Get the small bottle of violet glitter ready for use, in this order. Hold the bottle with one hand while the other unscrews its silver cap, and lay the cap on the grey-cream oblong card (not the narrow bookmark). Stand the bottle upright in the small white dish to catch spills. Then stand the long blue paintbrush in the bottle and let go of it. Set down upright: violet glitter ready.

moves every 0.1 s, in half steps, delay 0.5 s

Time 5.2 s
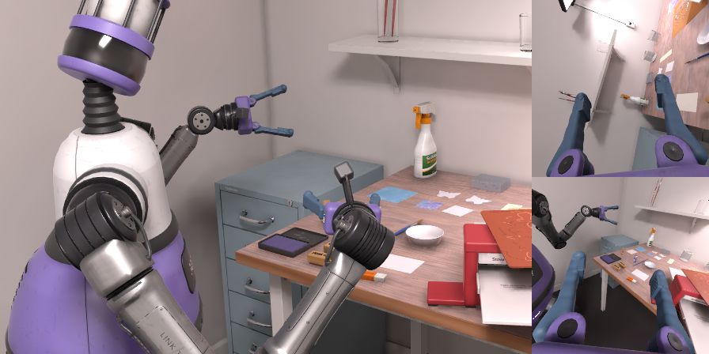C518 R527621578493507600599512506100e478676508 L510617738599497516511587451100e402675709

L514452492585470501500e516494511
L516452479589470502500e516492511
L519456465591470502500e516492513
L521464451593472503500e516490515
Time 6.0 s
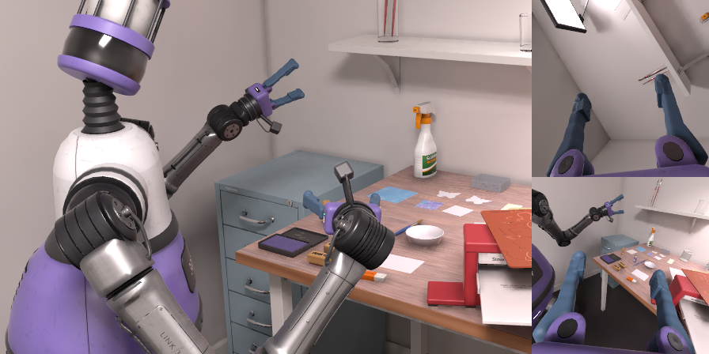C518 R527621578493507600599512506100e478676507 L517598745585458532510572569100e409671716

L536526415599480504500e514488515
L537542417599482506500e514488513
L539556422599484506500e512486512
L537568430597486505500e512484514
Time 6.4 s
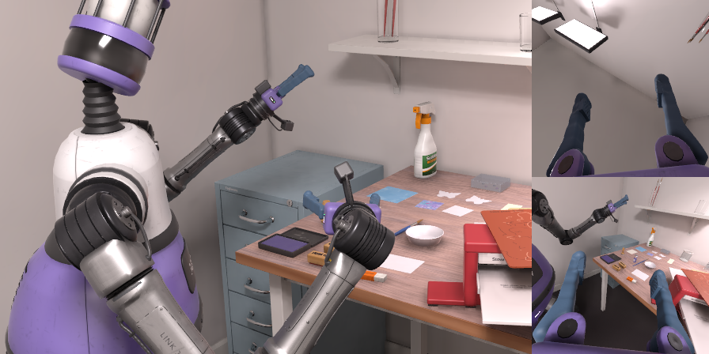C518 R527621578493507600599512506100e478676508 L523592732581443511490505599100e413669719

L535578439594490507500e512486514
L533588453592492507500e510486514
L529594465590494508500e510484512
L525594476588496510500e510484512
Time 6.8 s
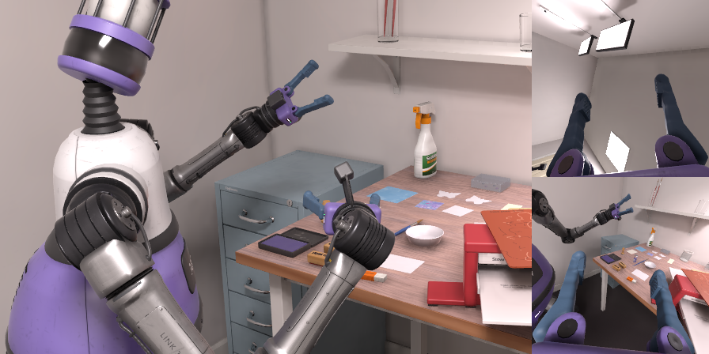C518 R527621578493507600599512506100e478676508 L531597713583448481476435573100e416667722

L523596488584496509500e510484512
L518594499579498510500e508486512
L514588511575500512500e508486512
L511582520569500511500e506486509
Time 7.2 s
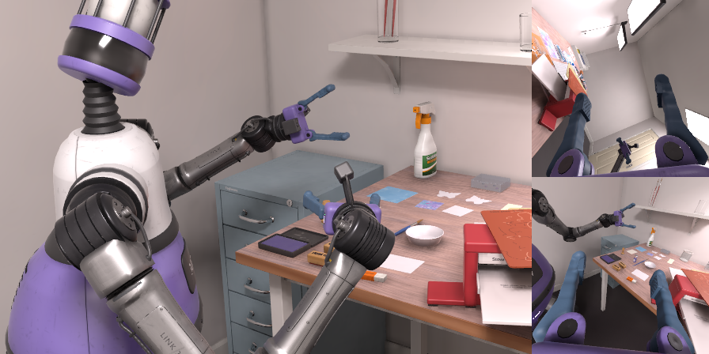C518 R527621578493507600599512506100e478676508 L539615699588475459476403508100e419664724

L506576525565500512500e504488509
L503568531559502513500e507490507
L502560533553502512500e507490507
L500552535549502511500e505490507
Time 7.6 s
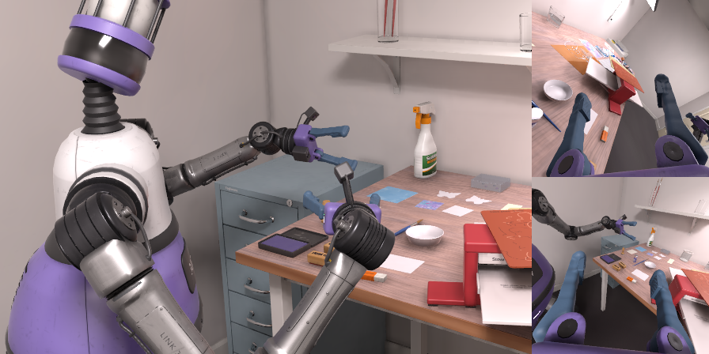C518 R527621578493507600599512506100e478676508 L544636696589509456482417446100e421661726

L498544534543500510500e505492505
L497536530537500511500e504494503
L495528528531502510500e504494503
L496522524525502507500e503494505
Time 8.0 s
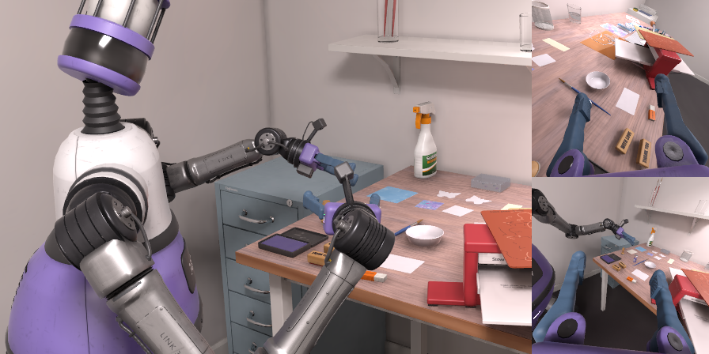C518 R527621578493507600599512506100e478676508 L546653702587537467487453413100e422659728

L499518518519500506500e504496503
L499510514513500504500e504498501
L499504508508500501500
hold
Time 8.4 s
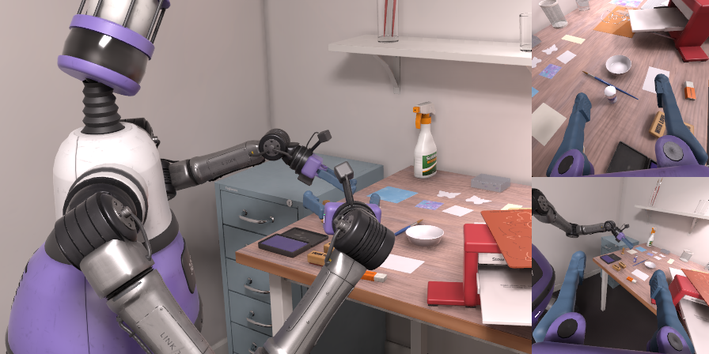C518 R527621578493507600599512506100e478676507 L545663709583552482489484402100e423657729

L500500500
hold
hold
R499494516 L508510499500500502490
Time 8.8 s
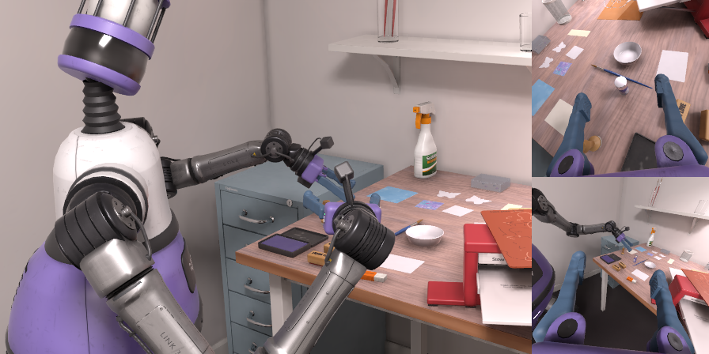C518 R527621578493507600599512506100e478676508 L545667713581558489488499401100e424656730

R500488535500502498497 L516522499500500502470
R499480559500506498500 L527536497
R498472577500508498494 L535542496500500500460
R498470591502508498500e527492552 L537542497500500500472
R499474597503508496497e525492562 L533536498500500500493
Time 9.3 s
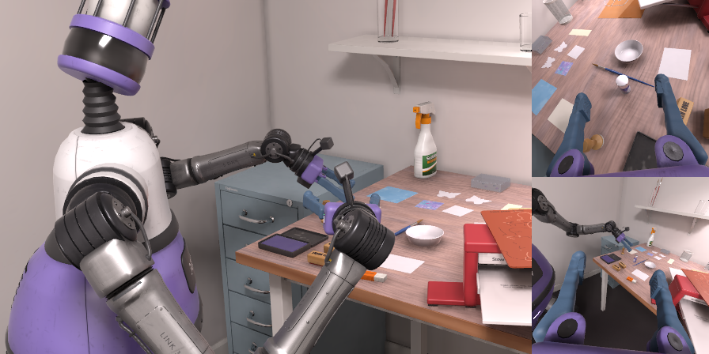C518 R527621579493507600599512506100e478676508 L545667714581558490488500401100e424656730

R498482601503508496500e520494560 L529528497
R498494603503510496497e509496561 L525522496
R500510602501510496500e499504561 L519516497
R498522599501510496497 L510508500500498498460
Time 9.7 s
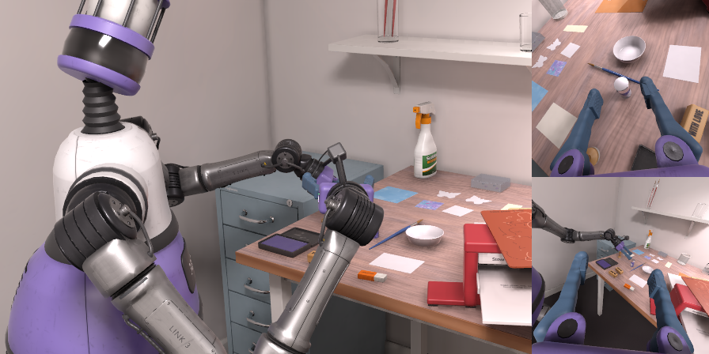C518 R527616593498507600599510502094e482675513 L552676713580559490488500401058e429660727

R499536597502510498500 L504504501500500500460
R500550591502510498497 L500502500500500500460
R499562585501510496500 L500500500
R498570579501510496497
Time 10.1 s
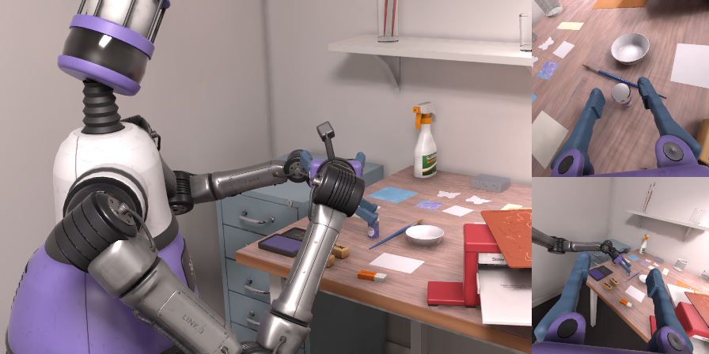C518 R526613616504505600600508496088e487673526 L558682712580559490488500401054e435663724

R499578573501510496500e471518515
R500582569502508498497e479514506
R501584563502508498500e487508502
R501584563500508498500e493502503 L500498500
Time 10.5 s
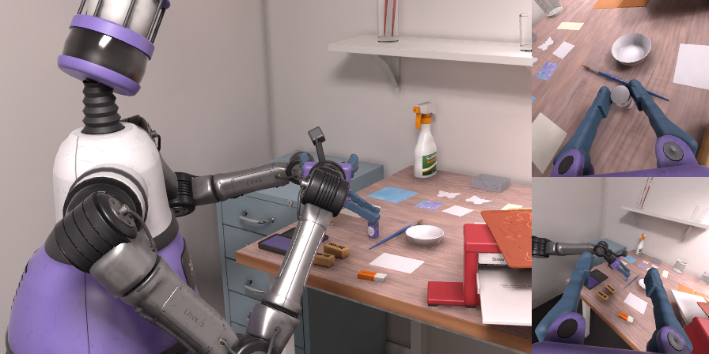C518 R526622637511504599599505489082e483676538 L559682713580559491488500401028e436664723

R501582563500508498500e503496507 L500484500500502500500
R501574561501508496500e515490507 L500470500
R502546535e525484496 L500476500
R500516510500502500497e527482485
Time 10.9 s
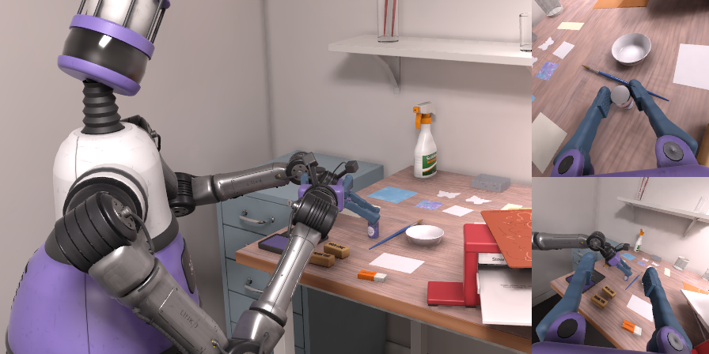C518 R526639653517502598598504482076e477680543 L559682712580559491489500401028e436664723

R502506502500502500496e525484486 L498494498500502500500
R502522523 L486468487500506500500
R505540540500504500500 L476444477500510500500
R503526529e505490519 L481458480500508500500
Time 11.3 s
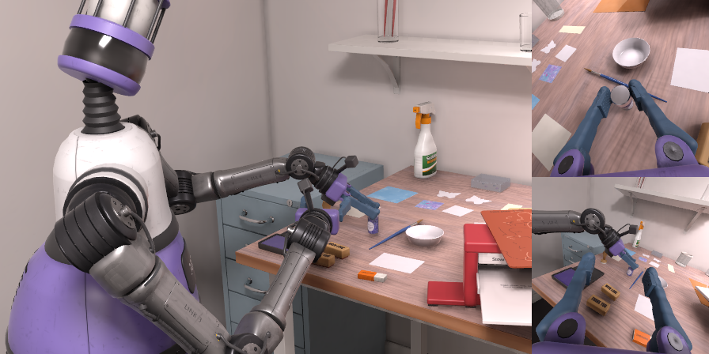C518 R526655667523501597597501477076e478679545 L559678712580559490488500401028e436663724

R500510510e519484497
Re522484490 L502500498500502500500
Re520486491 L500498500
R502508511500502500500 L477478480500506500500
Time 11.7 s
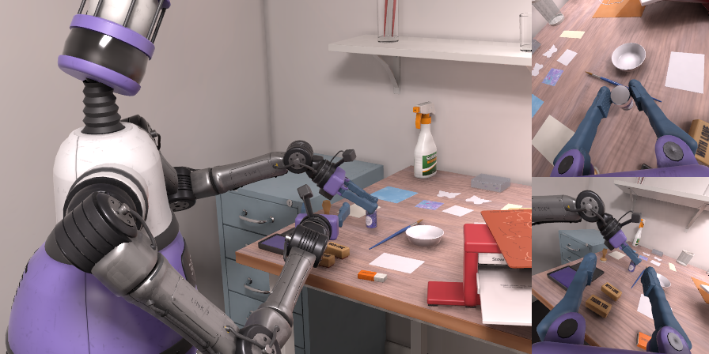C518 R526659670524500597597501476072e482676543 L557673711580559488485500401028e436661725

R505516527500502498500 L452454453500512500500
R505514529500502498500 L440442440500514500500
R507508519 L438442438500516502500
L437444434500518502500
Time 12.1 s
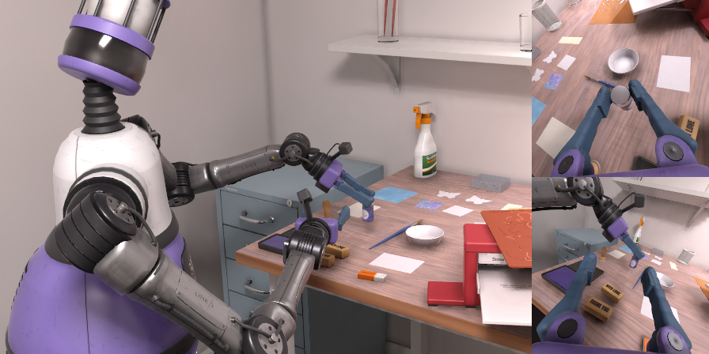C518 R526662673526500597597501474072e485673545 L555670709580559485482500402028e435659727

L439450432498518500500
L447470431498516500500
L460492432500514500500
L472508440500512500500
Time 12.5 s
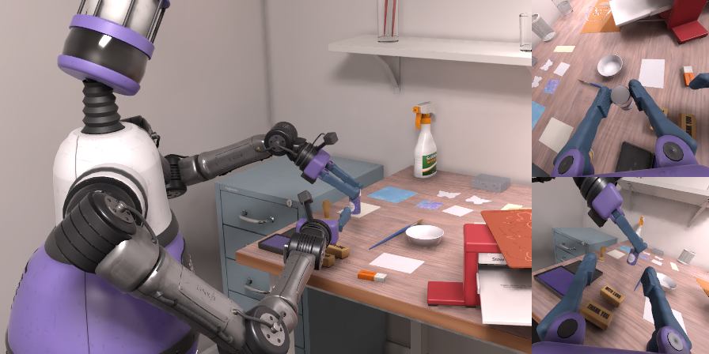C518 R527664678527500596596500473072e486671549 L545660699578559479474500403028e430655730

R500500502 L482516454500510500500
L491514470
L495510481498504502500
L498504489
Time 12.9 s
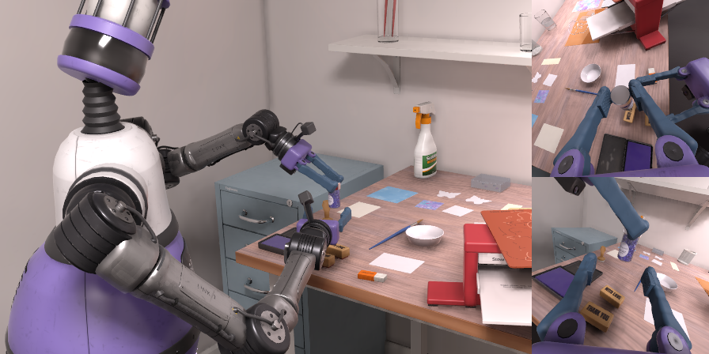C518 R528665679527500596596500473072e487670550 L532651684575559470462500407028e425651733

L499502496500500500500
hold
hold
R500500500500500500460
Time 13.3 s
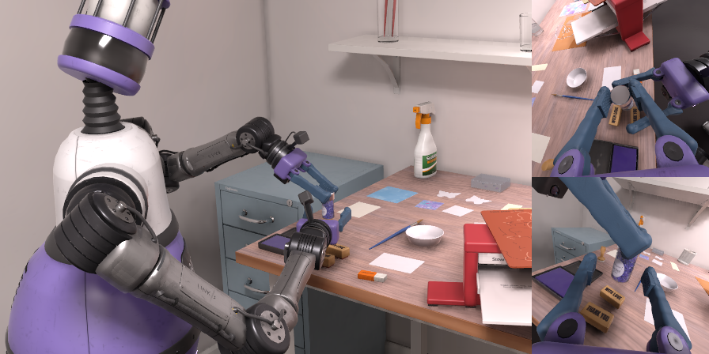C518 R528665679527500596596500473072e487670550 L529654675573559465457500410028e425653732

R500500500500500500460
R500500500500500500460
hold
R500500500500500500460
R500500500500500500468
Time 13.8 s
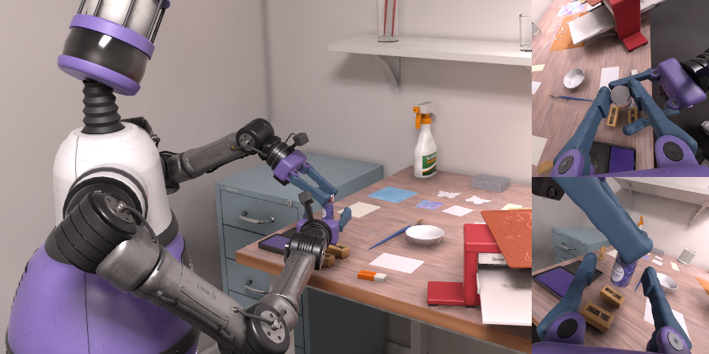C518 R528665679527500596596500473072e486670550 L529654674573559465456500410028e426654731

hold
hold
L502500500500500500516
hold
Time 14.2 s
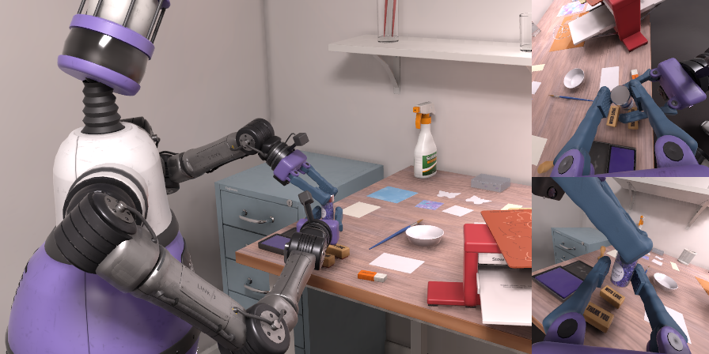C518 R528665679527500596596500473028e486670550 L529654674573559465456500410028e425654731

hold
hold
hold
L498502500506500509500
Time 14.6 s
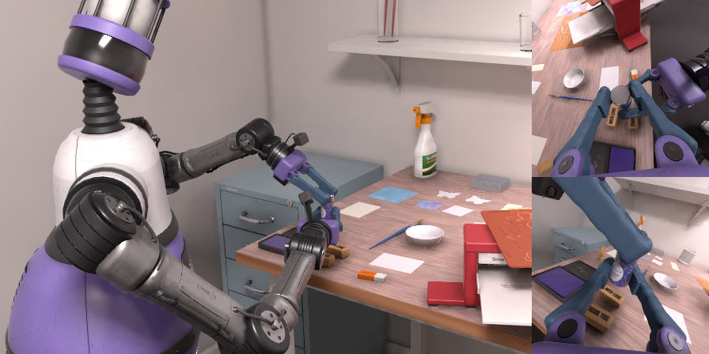C518 R528665679527500596596500473019e487670550 L529654674573559465456500410028e426654731

L498504500512500523500
L498502502515500531500
L497502504514500533500
L497502504515500531500
L498502502515500531500
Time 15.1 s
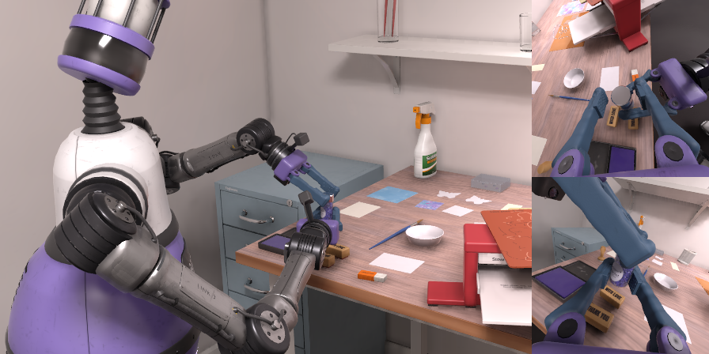C518 R528665679527500596596500473019e486670550 L529654674573559465456500410044e426654731

L496502499515500531500
L496502499517500531500
L498502502517500531500
L498500502515500531500e558472484
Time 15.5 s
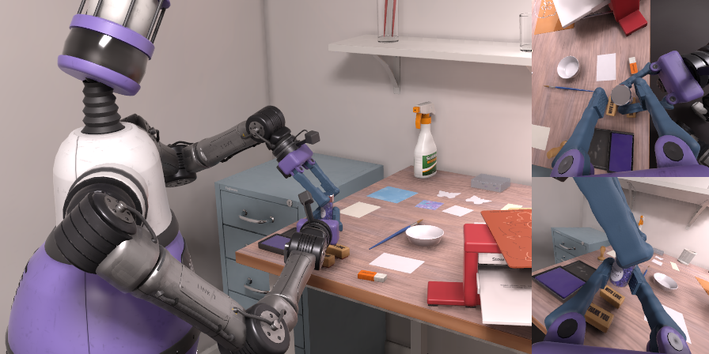C518 R528665679527500596596500473019e486670550 L528655674558576472457500410044e438648733

L496500501515500531500e553462487
L496500501515500531500e549462487
L498500500515500531500e548462484
L498498502515504531500e543458486
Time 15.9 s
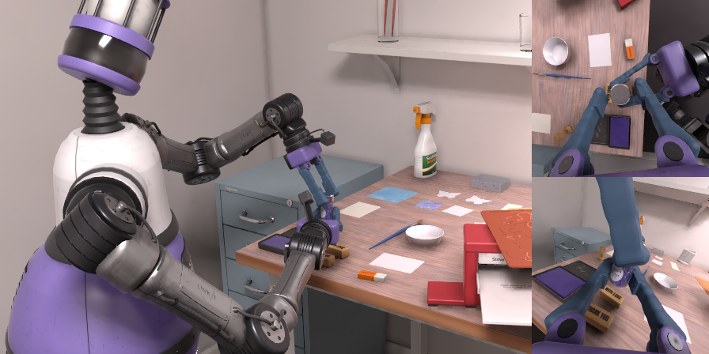C518 R528665679527500596596500473019e486670550 L528655674538591482457500410044e453646729

L498498500513538521500e524442502
L500498500505580505500e501430518
L500500502500602500500e485426528
L498500500498608500500e491448515
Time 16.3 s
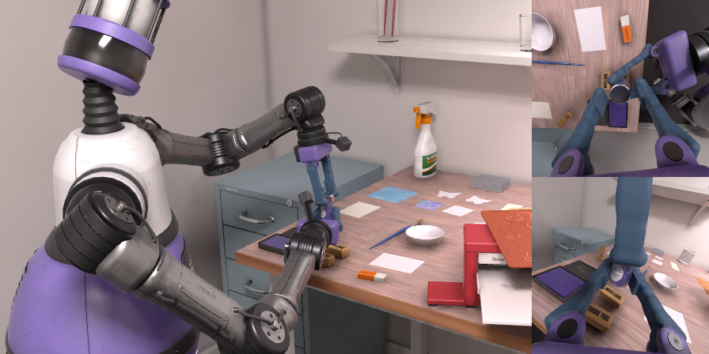C518 R528665679527500596596500473019e486670550 L527655675515599493456500410044e465639725

L500500500498610500500
L500502500500610500500
L500502500500608500500
L500500500500608500500
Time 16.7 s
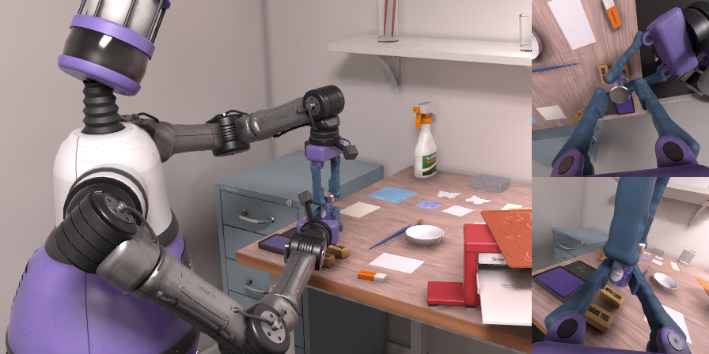C518 R528665679527500596596500473019e486670550 L527655675500600501431500427044e471627725

L500500500500608500500
L500500500500608500500
L500500500500610500500
L500500500500606500500
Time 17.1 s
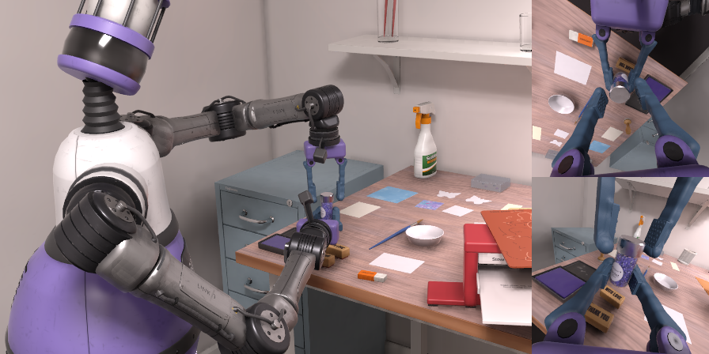C518 R528665679527500596596500473019e487670550 L527655675500600500400500502044e469620727

L500500500500570500500
L500500500500528500500
hold
L500500500500500500460
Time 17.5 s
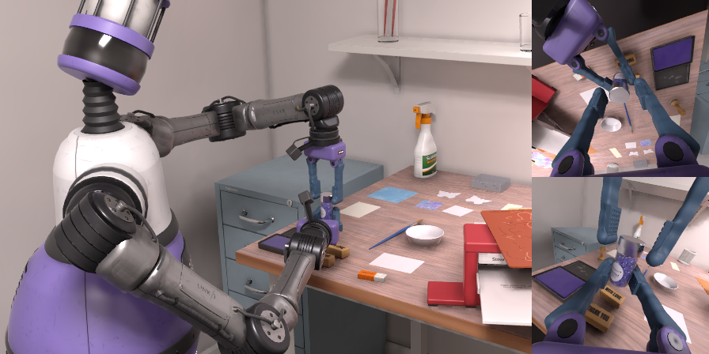C518 R528665679527500596596500473019e486670550 L527655675500600500434500575044e469620727

L500500500500498500460
L500500500500498500460
L500500500500500500464
L500500500500498500500
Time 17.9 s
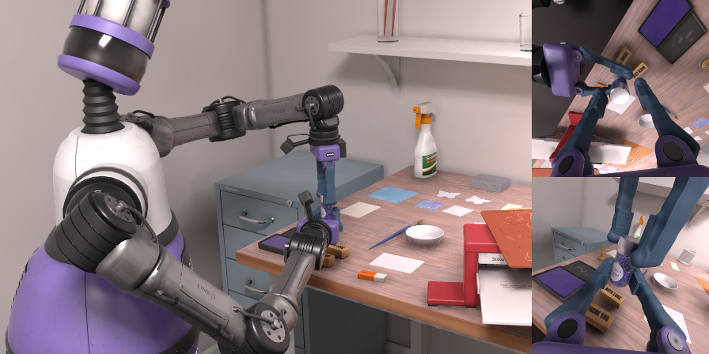C518 R528665679527500596596500473019e486670550 L527655675500600500482500598044e469620727

L500500500500462500500e500496500
L500500500500418500500
R502500498500502500500 L500498500500396500500
L500500500500392500500
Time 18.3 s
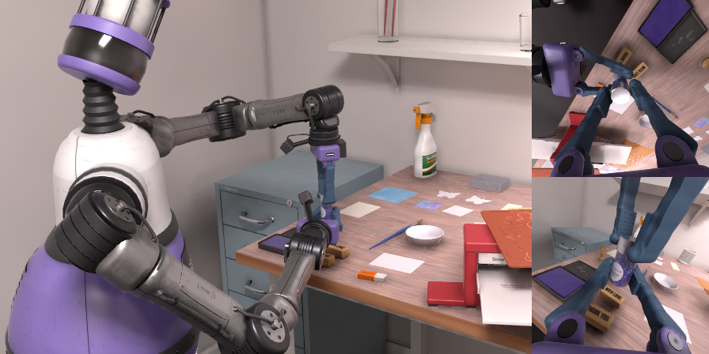C518 R528665679527500596596500473019e486670550 L527655675500600500481500598029e469620727

L500500500500392500500
R500500500 L500500500500390498500
L500500502500390498500e495494505
L500500502500392498500
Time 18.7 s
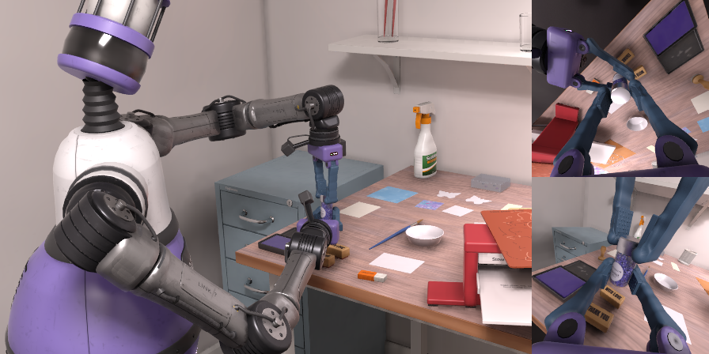C518 R528665679526500596596500474019e487669550 L527655675500600500453500588029e470620727

L500498500501392496500
L500498500501390496500
L500500502500390498500
L500500502500392498500
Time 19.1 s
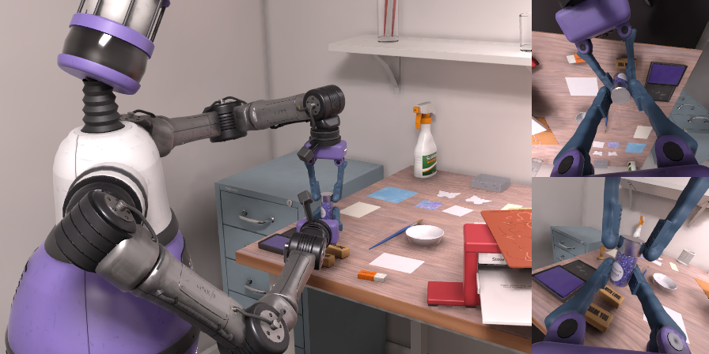C518 R528665679527500596596499473019e486670550 L527655675499600501403499524029e470620727

L500500502502392498500
L500500502502390498500
L500500500502390498500
L500500500502392500500e497490504
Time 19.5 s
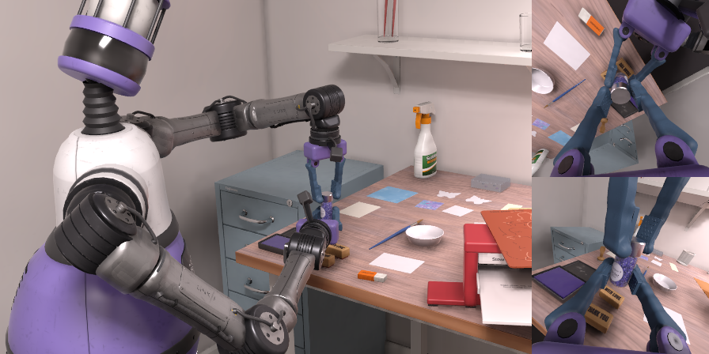C518 R527664679527499596596499473019e486671550 L527655675499600500417499444029e470620727

L500500500502392500500e500478502
L500500502502392500500
L498500502500392500500
L500500500500390500500
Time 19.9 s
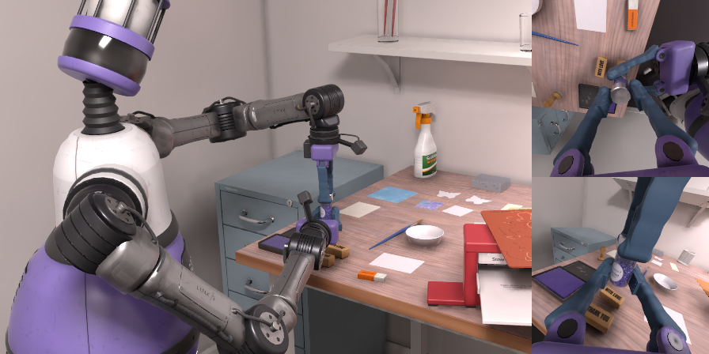C518 R527664679527499596596500473019e486671550 L527655675500600499486499401029e470621727

L500498500500390500500
L498498500500394500515e500496500
L498500500500430500500
L500500500500474500500
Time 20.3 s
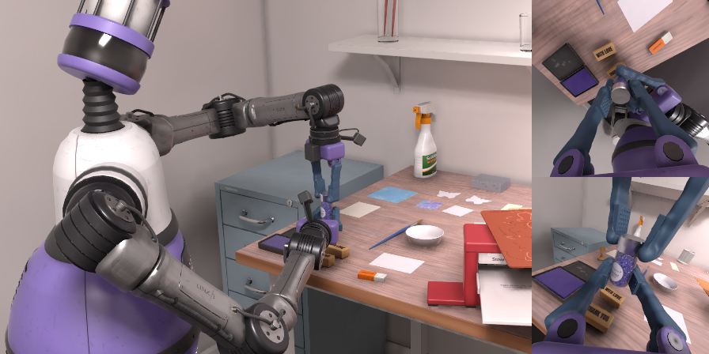C518 R528664679527500596596500473019e486670550 L527655675500600500563500423029e469618728

hold
hold
hold
L500500500500546500500
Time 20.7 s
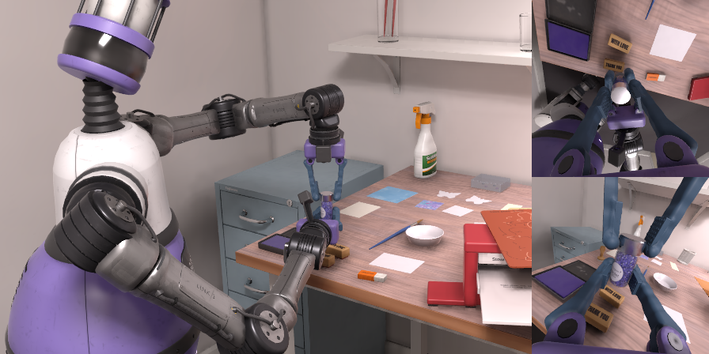C518 R528665679527500596596500473019e486670550 L527655675500600500600500495029e469619728

L500500500500592500500
L500500500500608500500
L500500500500608500500
L500500500500608500500
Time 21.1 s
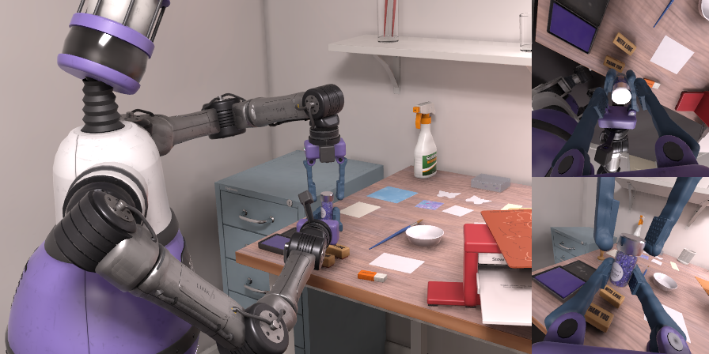C518 R528665679528500596596500472019e486670550 L527655675500600500600500506044e469618728

L500500500500608500500
L500500500500608500500
L500500500500608500500e497492504
L500500500500608500500
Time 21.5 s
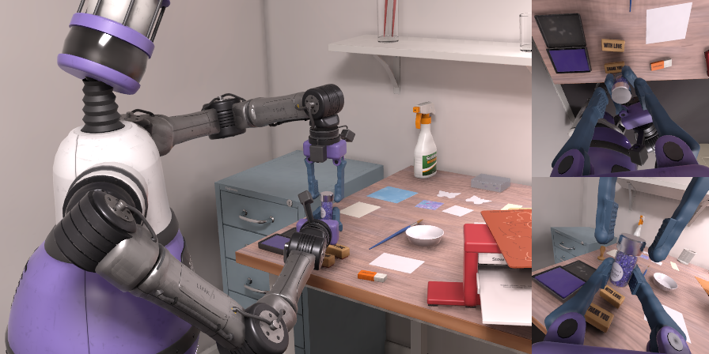C518 R528665679527500596596500473019e486670550 L527655675500600500583500444044e470618728

L500498500500608500500
L500500500500610500500
L500502500500610500500
L500500500500608500500
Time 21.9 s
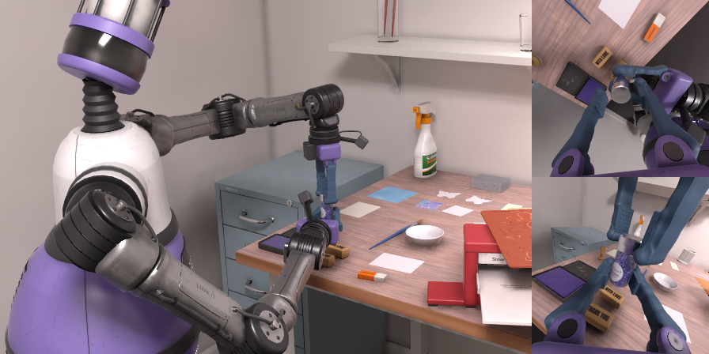C518 R528665679527500596596500473019e486670550 L527655675500600500514500401044e470619728

L500500500500608500500
L500500500500608502500
L500500500500608502500
L500500498500608500500
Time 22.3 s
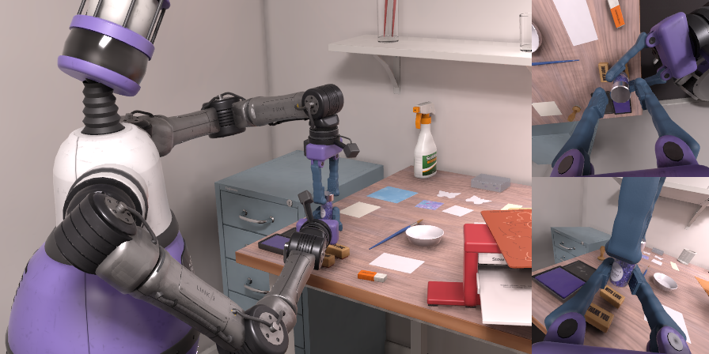C518 R528665679527500596596500473019e486671550 L527655675500600501436500423044e469618728

L500500500500610500500e500494500
L500500500500610500500
L500500500500608500500
L500500500500608500500
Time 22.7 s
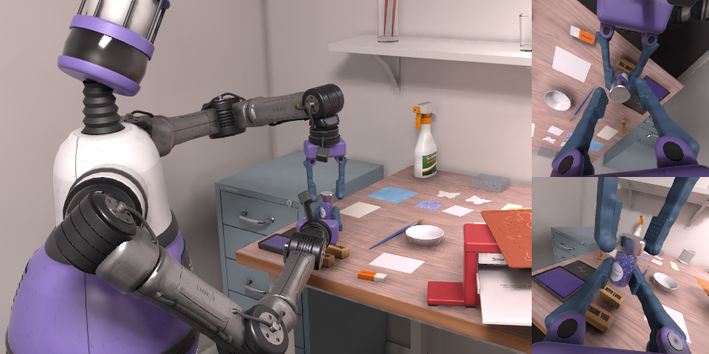C518 R528665679527500596596500473019e486671550 L527655675500600500400500495044e469618728

L500500500500600500500
L500500500500562500500
L500500500500522500500
hold
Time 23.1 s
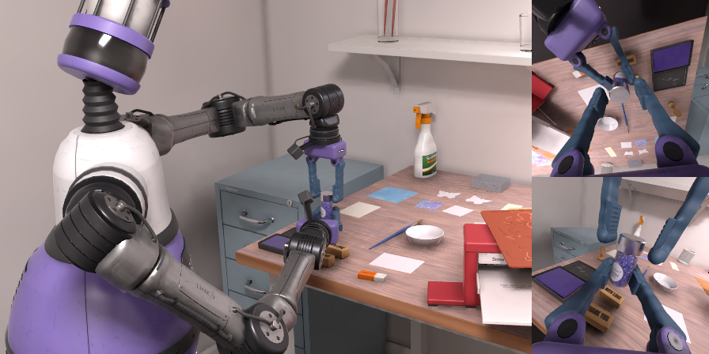C518 R528665679527500596596500473019e486670550 L527655675500600500430500571044e469617728

L500500500500500500460
L500500500500498500460
L500500500500498500460
hold
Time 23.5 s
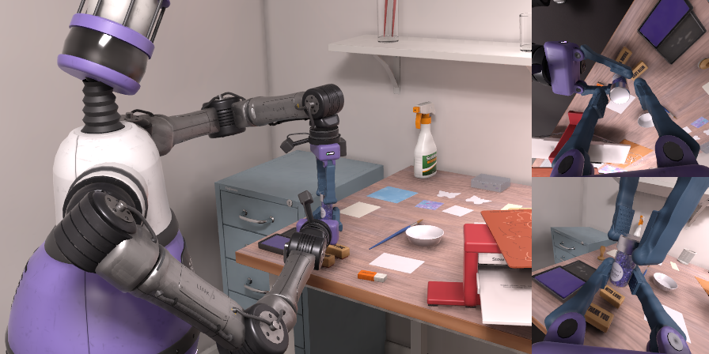C518 R528665679527500596596500473019e486670550 L527655675500600500481500598044e469618728

L500500500500500500471
hold
L500500500500492500500
L500500500500454500500
L500500500500414500500
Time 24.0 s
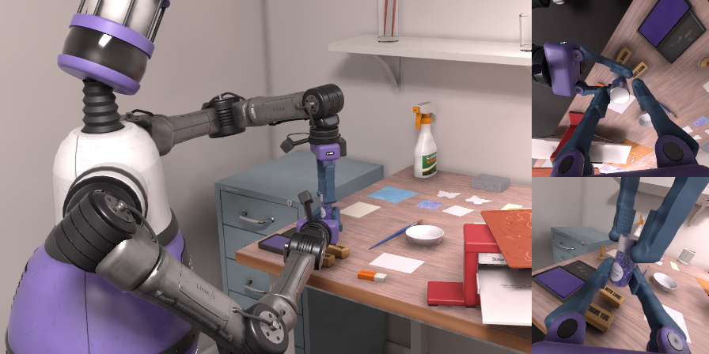C518 R528665679527500596596500473019e486670550 L527655675500600500481500598029e469618728

L500500500500396500500e500496500
L500500500500392500500
L500500500498392498500
L500500500498390498500
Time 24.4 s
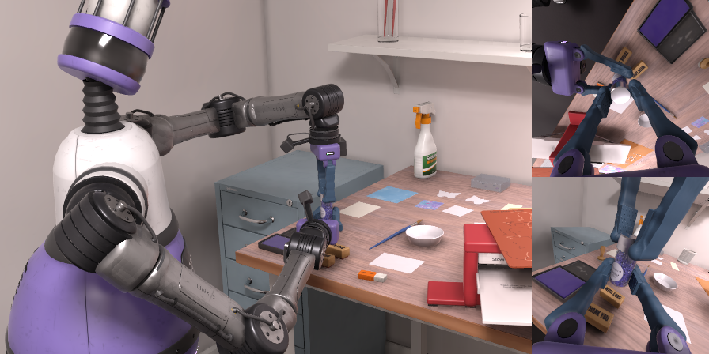C518 R528665679527500596596500473019e486670550 L527655675500600500479500598029e469618728

L500500500500390498500
L500500500500392498500
L500500500501392496500e498496502
L500500500501392496500
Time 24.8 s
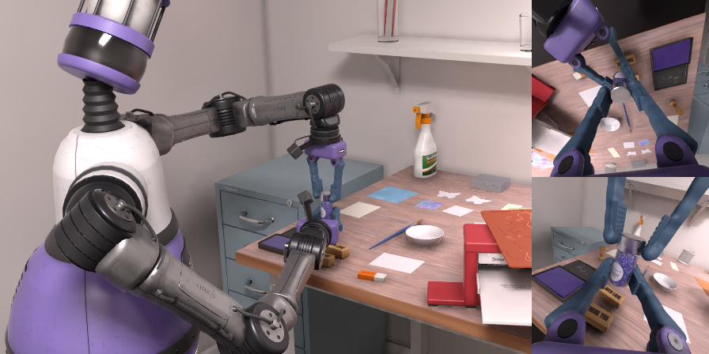C518 R528665679527500596596499473019e486670550 L527654675499600501419499558029e470617727

L502498500501390496500
L502500502500390498500
L502500502502392498500
L500500502502392498500
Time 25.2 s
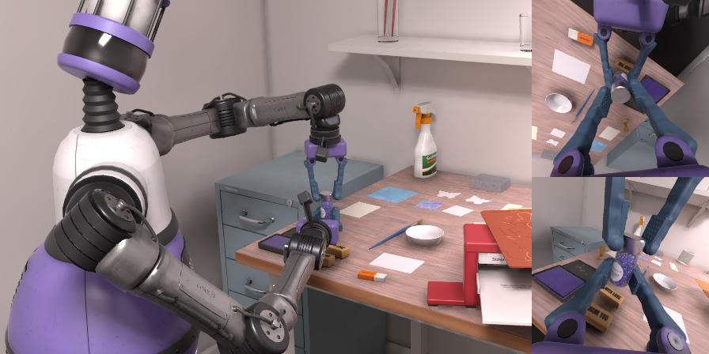C518 R528665679527500596596499473019e486670550 L526654675498600500402498479029e470618727

L500500500502390498500e500496500
L500500502502392498500
L500500502502392500500
L500500502502390500500
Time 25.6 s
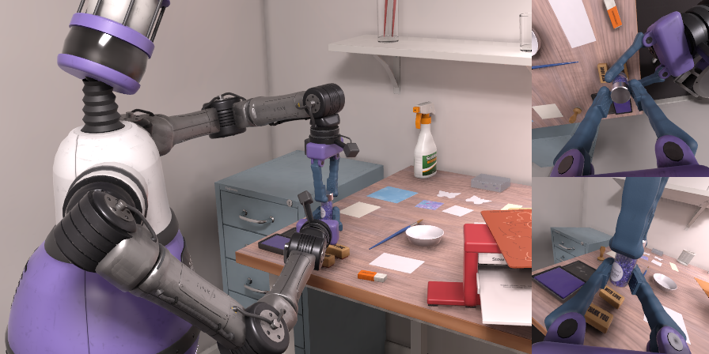C518 R528665679527499596596500473019e486670550 L527654675499600499450499413029e470618728

L500500500502392500500
R500500498 L500500500500400500516
L500500500500438500500
L500500500500478500500
